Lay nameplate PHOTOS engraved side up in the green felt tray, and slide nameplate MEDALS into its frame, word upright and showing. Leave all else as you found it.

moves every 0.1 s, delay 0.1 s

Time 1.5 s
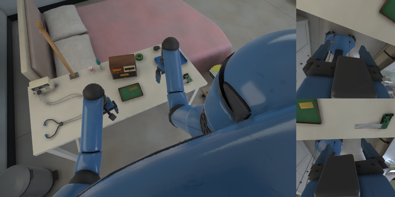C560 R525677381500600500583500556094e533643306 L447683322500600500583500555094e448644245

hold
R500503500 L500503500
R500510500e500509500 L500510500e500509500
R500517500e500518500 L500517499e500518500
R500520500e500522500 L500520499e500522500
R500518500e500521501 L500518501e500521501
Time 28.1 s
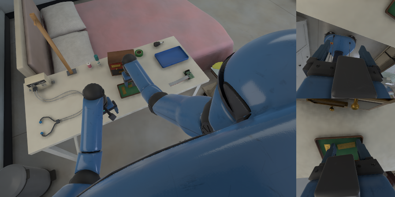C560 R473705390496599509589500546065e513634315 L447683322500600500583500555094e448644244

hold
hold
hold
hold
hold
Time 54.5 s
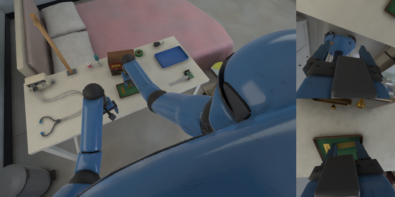C560 R472707390498600503589500546066e510630320 L447682322500600500583500555094e448644245

R500501500
R500502499
R500503499
R500503499
R500505499
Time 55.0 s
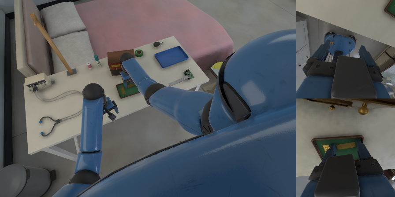C560 R471708390500600501589500546066e508628322 L447682322500600500583500555094e447644245

R500507500
R500509500
R500511500
R500512500500500500493
hold
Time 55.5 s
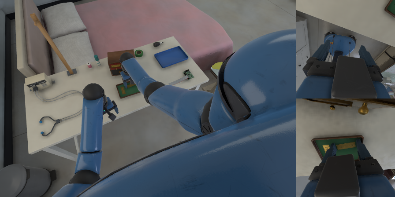C560 R471708391500600501589500546066e507627324 L447682323500600500583500555094e447644246

hold
hold
R501512499
hold
hold
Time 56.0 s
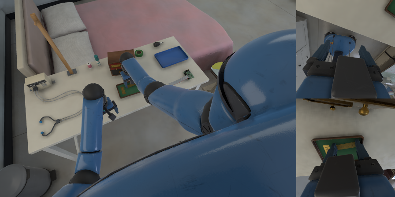C560 R471708391500600500589500546060e508627324 L447682322500600500583500555094e447644246

hold
R501512499
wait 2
R501512499503500502500
R501511499507500504500
R501511499512500506500
R501510499515500508500
R501510499516500509500
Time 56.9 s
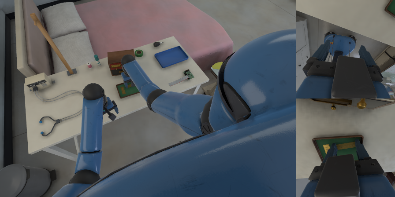C560 R471707391495599510589500546060e512634316 L447682322500600500583500555094e447644246

R501510499516500508500
R501510498514500507500
R502510498512500506500
R502511498507500504500
hold
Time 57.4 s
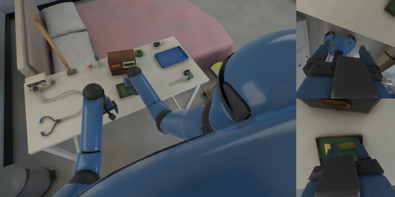C560 R471706391480590539589500546060e521646298 L447682322500600500583500555094e447644246

hold
hold
R501509499
R501506499
R501504500499500500500
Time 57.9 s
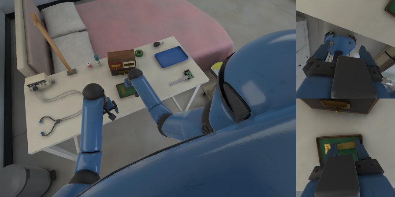C560 R471706391479589540589500546060e522646298 L447682322500600500583500555094e448644245

R501503500
R501502499
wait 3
R500502500
R500501500 L500500500
hold
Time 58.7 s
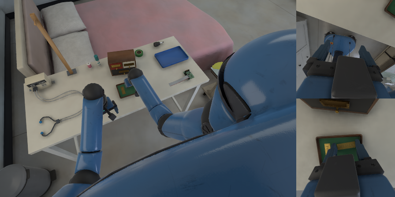C560 R471706390479590540589500546060e522646297 L447682322500600500583500555094e448644245

hold
R500500500
hold
hold
hold
R500499500
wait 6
R500499500
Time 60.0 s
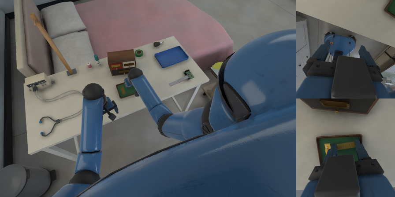C560 R471706390479590539589500546059e522646297 L447682322500600500583500555094e448644245

hold
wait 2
R499500501495500497507
R499501501489500494500
R499501501486500492500
R500502501484500491500
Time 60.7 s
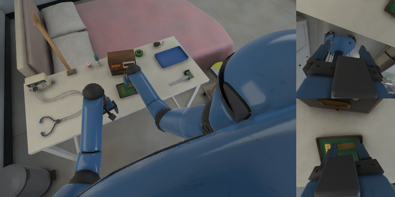C560 R471706390486595527589500546066e517642305 L447682322500600500583500555094e448644245

R500501500485500491500
R500501500486500491500
R500500499488500493500
R500500500491500495500
R501503500495500497500
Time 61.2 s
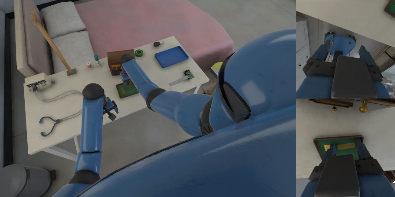C560 R471707390499600505589498546066e510631318 L447682322500600500583500555094e448644245

R500503500
R500504499
R500505499
R500507499
R501509499
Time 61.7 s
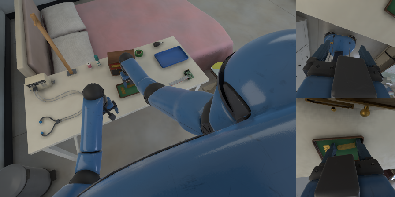C560 R471708391500600502589499547065e507627323 L447682322500600500583500555094e447644245

hold
R501509499
hold
hold
R500509499501500498494
hold
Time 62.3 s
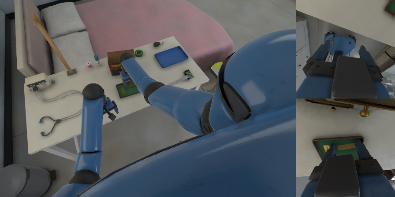C560 R471708391500600501588500547065e507627324 L447682322500600500583500556094e447644245

hold
hold
hold
R502509499501500499497
hold
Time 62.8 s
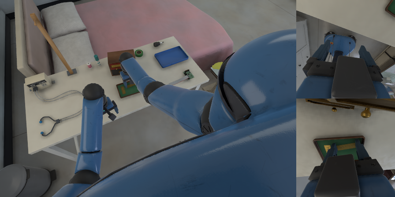C560 R470708391500600501588500547060e507627324 L447682322500600500583500555094e447644245

R501509499501500498496
R501509499501500498509
R501509499502500499490
hold
R502509499501500498500
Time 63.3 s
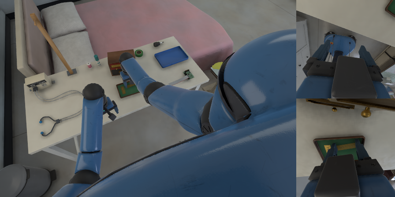C560 R470708391499600502588500547059e508627323 L447682322500600500583500555094e447644245

hold
hold
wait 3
R500501501500500500500
hold
hold
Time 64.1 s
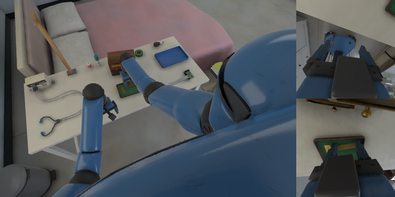C560 R471707391500600501588500547059e508627323 L447682322500600500583500555094e448644245

hold
hold
R500502500502500501505
R500503500503500502504
R500503500505500503500
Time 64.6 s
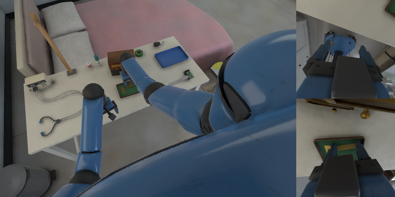C560 R471708391499600502588500547059e508628322 L447682322500600500583500555094e448644245

R500503500507500504500
R500503500508500504500
R500503499507500504500
R500503499505500503500
hold
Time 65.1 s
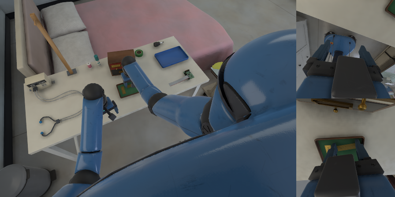C560 R470707391492599515588500547059e513636313 L447682322500600500583500555094e448644245

hold
R501503499499500500510
R501501499499500500505
R501500498497500499500
R500498497495500497500
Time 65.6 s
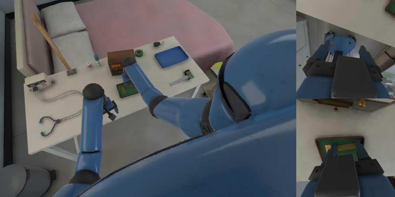C560 R471707391492599515588500547061e513636313 L447682322500600500583500555094e448644245

R498498496493500496500
R495498494493500496511
R495500493493500497500
R496500494494500497525
hold
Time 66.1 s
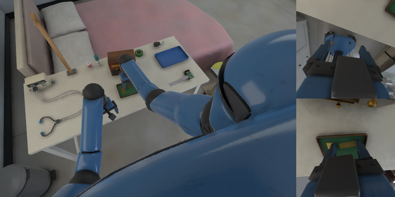C560 R469707388498600503588500547064e509631318 L447682322500600500583500555094e448644245

R500500499
hold
R500500500
hold
hold
hold
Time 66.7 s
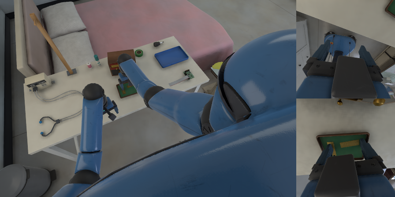C560 R469707387500600501588500547089e508630320 L447682322500600500583500555094e448644245

R500502500
R500504499
R500504499
R501506499
R501507499500500499500
R501509499
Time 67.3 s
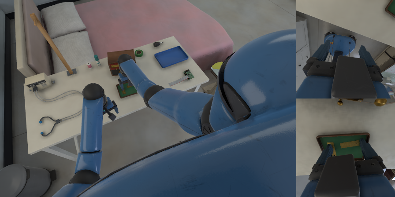C560 R468708388499600501588501547089e507629321 L447682322500600500583500555094e447644245

hold
hold
hold
R500509499500500498495
R499509498500500498489
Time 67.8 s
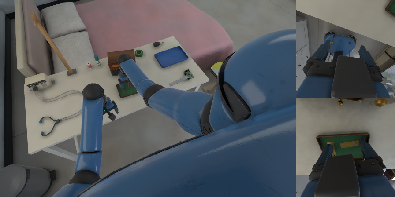C560 R468708388499600500588500547089e507629321 L447682322500600500583500555094e447644245

R499509498501500499500
R498509497501500499484
R498509497
R498509497500500498494
R498509496
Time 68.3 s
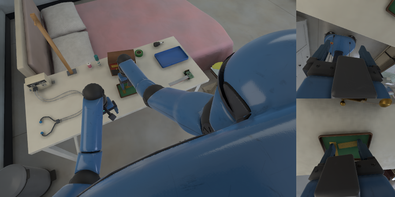C560 R467708388499600500588500547067e506628321 L447682322500600500583500555094e447644245

R498509496500500499495
R497509496
R498509496
hold
R499509497
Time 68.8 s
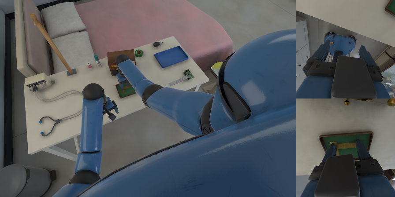C560 R465708387499600500588501547065e506628321 L447682322500600500583500555094e447644245

R500509497
hold
hold
R501510498500500498500
R501512498499500497500
hold
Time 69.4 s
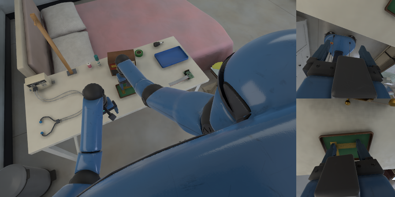C560 R465708387500600500588500547065e505627323 L447682322500600500583500555094e447644246

R501513498499500497492
R500513498
hold
hold
hold
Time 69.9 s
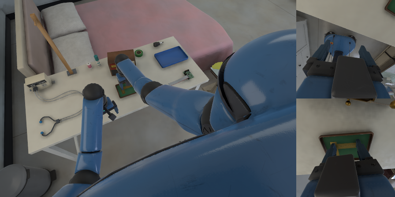C560 R465708388501600500588499548057e504626324 L447682322500600500583500555094e447644246

hold
hold
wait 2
R501510498500501500500
R501508498501501500505
R501507498
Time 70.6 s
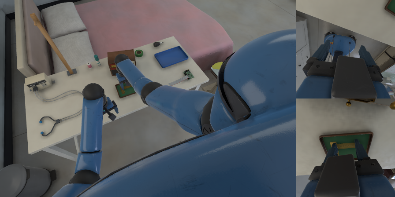C560 R465707387500600500588500547057e505627322 L447682322500600500583500555094e447644245

R502507498500500500510
R503507499
R504507500500500499515
R505507500
R505507500500500500505
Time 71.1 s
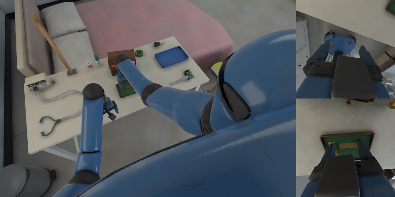C560 R466707387500600501588500547072e506628322 L447682322500600500583500555094e448644245

R506507501
hold
R505507500
hold
R504507500
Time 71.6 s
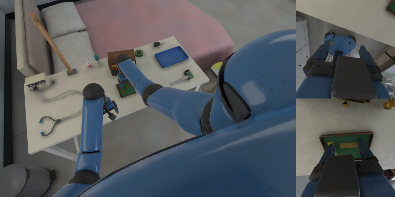C560 R467707388500600501588500547076e506628322 L447682322500600500583500555094e448644245

hold
hold
R501503499
R500500499
R499499500
R500498500500501500488
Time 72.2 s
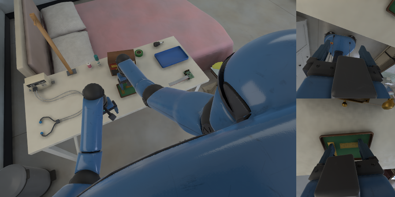C560 R466707387500600500588500547076e506628320 L447682322500600500583500555094e448644244

R504497503500506500500
R508498506500511500500
R506500505501508500500
R502501502
R500501500500500500500
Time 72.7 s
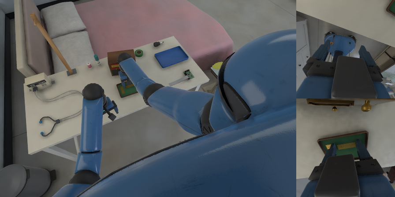C560 R469707389500600501593500537064e507628321 L447682322500600500583500556094e448644245

hold
hold
hold
hold
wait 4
R501501500
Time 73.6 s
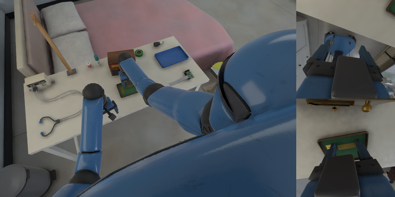C560 R469707389500600501593500538064e507628322 L447682322500600500583500555094e448644245

R501503500
R500503500
R500503500
R500505500
R500507500
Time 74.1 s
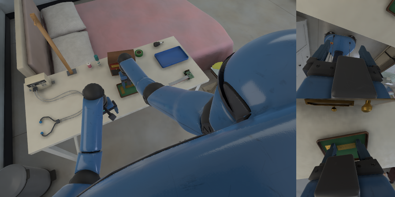C560 R469708390500600501593500538064e507627323 L447682322500600500583500555094e447644245

R500509500
R501510500500500500495
hold
hold
hold
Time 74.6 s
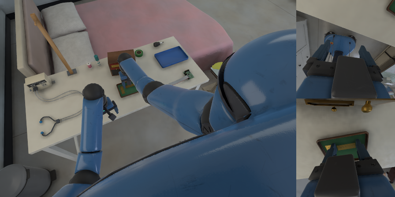C560 R469708390500600501593500538060e506626324 L447682322500600500583500555094e447644246

R501510500500500500497
hold
hold
R500510500501500500496
R501510500501500500509
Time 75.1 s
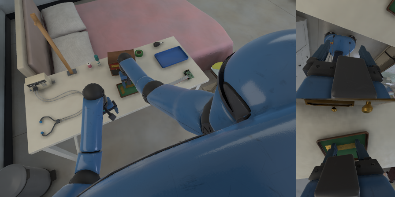C560 R468708390500600500593500538060e506626324 L447682322500600500583500555094e447644246

hold
hold
hold
hold
hold
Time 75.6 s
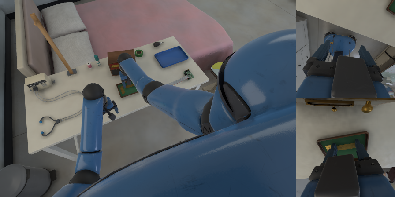C560 R468708390500600501593500538060e506626324 L447682322500600500583500555094e447644246

hold
R500510500508500503500
R501509500516500507500
R502509497519500508500
R502509496518500507500
R502509497516500507500
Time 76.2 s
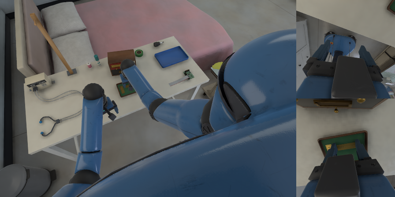C560 R468707390489596527593500538060e515640307 L447682322500600500583500555094e447644246

R502509498510500504500
hold
hold
hold
hold
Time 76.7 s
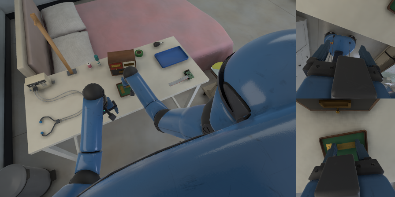C560 R468706390486592536593500538060e518643301 L447682322500600500583500555094e447644245

hold
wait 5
R501507499499500500500
R501503499
R500500499
R500498499500500500500
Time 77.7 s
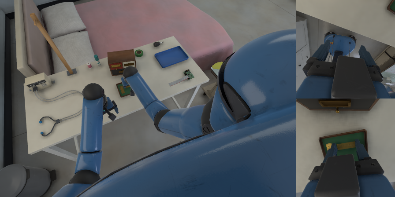C560 R469706389486592535593500538060e518644301 L447682322500600500583500555094e448644245

hold
hold
R500499500
hold
R500500500
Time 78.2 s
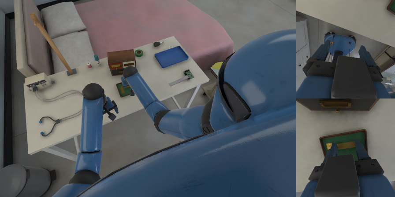C560 R469706389486592536593500538059e518644300 L447682322500600500583500555094e448644245

R500500500 L500500500
hold
hold
hold
R500501500493500497505
R500502501486500495500
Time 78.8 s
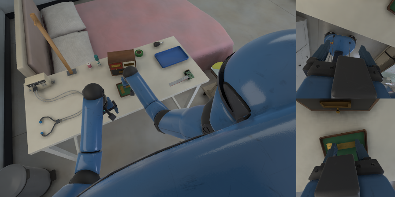C560 R469706389487594532593500538059e517643303 L447682322500600500583500555094e447644245

R500501500484500494500
R501502497483500493500
R501501497484500493500
R501501498486500494500
R500501499491500497500
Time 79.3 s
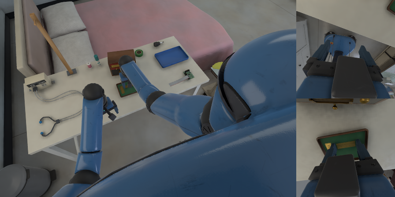C560 R469707388498600505593500538064e510633316 L447682322500600500583500555094e448644245

R500501500
hold
hold
R500500499500499500497
hold
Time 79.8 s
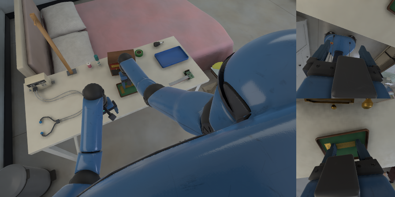C560 R469707388500600500592501538064e507628321 L447682322500600500583500555094e448644245

R500500500
hold
hold
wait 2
R500500500500494500500
R500500500500487500500
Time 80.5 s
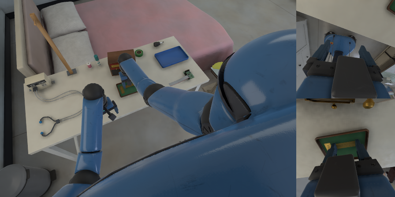C560 R469708388500600500592500538061e507628321 L447682322500600500583500555094e448644245

R500500500500484500500
R500500500500484500500
R500500500500484500500
R500500500500485500500
R500500499500491500500
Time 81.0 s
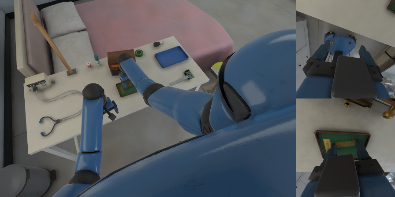C560 R469708388500600500578500562061e507628322 L447682322500600500583500555094e448644245

hold
R500497500
R499495500501500501511
R496496497506502505500
R493497494510504509523
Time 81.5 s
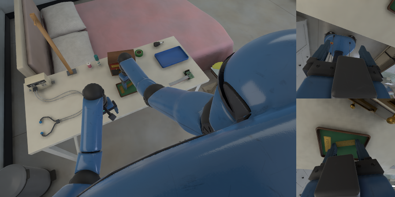C560 R469706388498600501573500568061e509631318 L447682322500600500583500555094e448644245

R490498491512504511500
R488498491512502511500
R492500494508500507500
R498502498
R500502500
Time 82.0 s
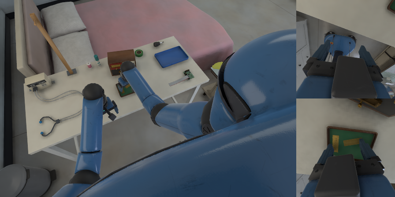C560 R464706385483597520576500565084e515641306 L447682322500600500583500555094e447644245

hold
hold
hold
hold
hold
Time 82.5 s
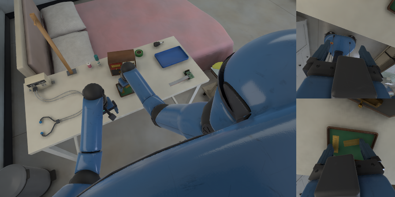C560 R464706385483597519576500565084e515641305 L447682322500600500583500555094e448644245

hold
hold
R500500500
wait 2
R499500502
R498500504500501500500
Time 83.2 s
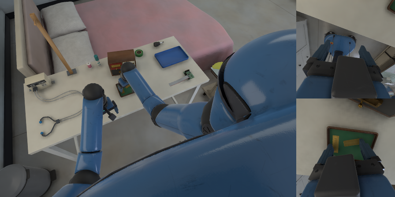C560 R464706385483597519576500565084e515640306 L447682322500600500583500555094e448644245

R499501503
hold
R500501500
hold
hold
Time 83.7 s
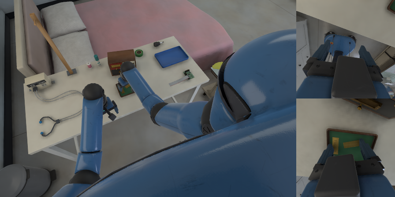C560 R463706386483597520576500565084e514640307 L447682322500600500583500555094e448644245

hold
R501502499
R501504498
R502506498
R503507497499500500500
hold
